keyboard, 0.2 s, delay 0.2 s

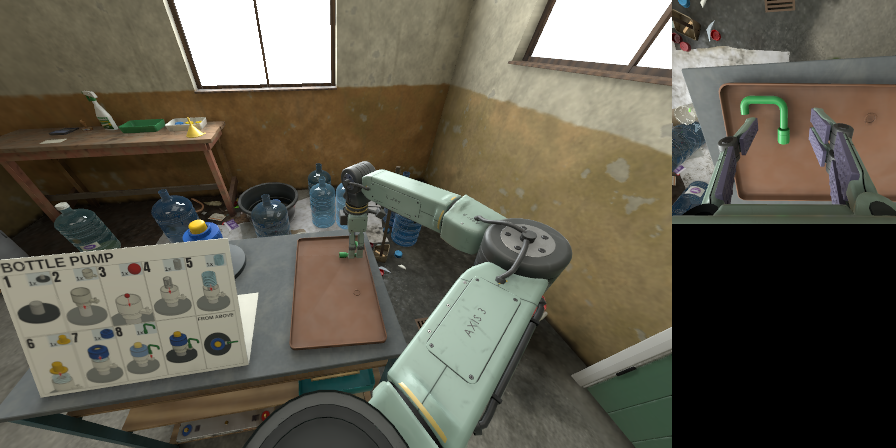R 58 524 514, 0 100 0, 8 0 -100, 66. Base. Camera 585, 0 65 76, 100 0 0

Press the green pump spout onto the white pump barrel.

> d1 f15 w1 x38
